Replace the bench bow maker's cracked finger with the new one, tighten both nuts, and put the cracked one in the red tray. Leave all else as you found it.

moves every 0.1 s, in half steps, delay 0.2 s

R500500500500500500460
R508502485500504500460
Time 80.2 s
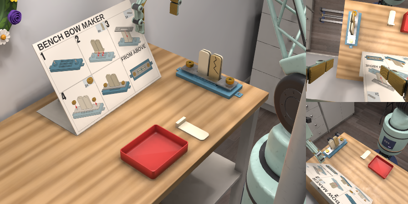C537 R506672597500600500436500423176e544505521

R521504464500512500460
R538506439500520500460
R550506422500524500460
R557508413500528500460
R558508409498530500460
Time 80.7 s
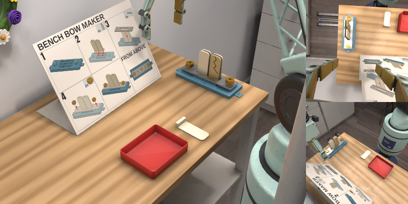C537 R511673588500600500428500430140e546502518

R558510409496528499460
R555510411496528499460
R550508422497526497460
R540506440497520497460
R523504465497512497473
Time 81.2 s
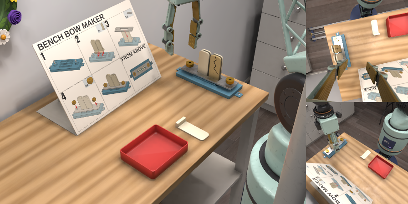C537 R527676564499600501412500452071e554493506

R510502484
hold
hold
hold
B500499501
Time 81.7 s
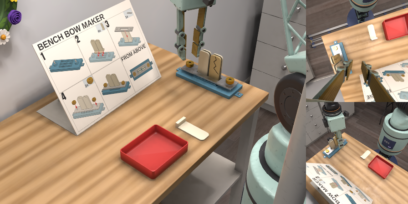C537 R531677558500600501409500459037e557491502

B500495505
B500490510
B500485516
B500480521
B499475526
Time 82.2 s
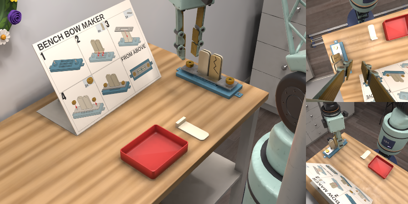C537 R530677559500600500410500456037e557491504

B498470531
B498465536
B497460540
B495455545
B493451549
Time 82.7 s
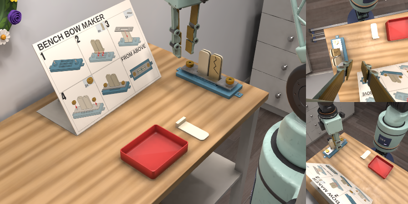C537 R526677562501600501415501447037e558491509

B490447552
B487443555
B485440557
B481437560
R500500500498500501500 B477435563
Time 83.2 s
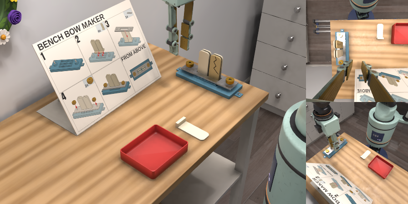C537 R523677567501600501427501432037e564491520

B473433565
B469433566
B465433567
B462434568
B458436567
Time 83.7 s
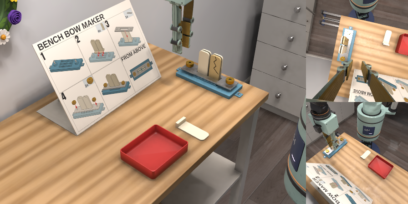C537 R526677569501600501444501417037e575491534

B456439566
B454442567
B451446566
B450450564
B451454561
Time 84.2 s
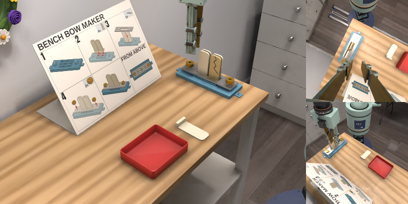C537 R536677568501600501467501406037e592491546

B452459558
B453464556
B454468554
B457472550
B460476546
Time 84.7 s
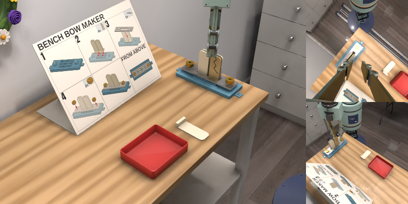C537 R554677563500600501490501401037e614491556

B463480541
B467483537
B471486533
B476490528
B480492523
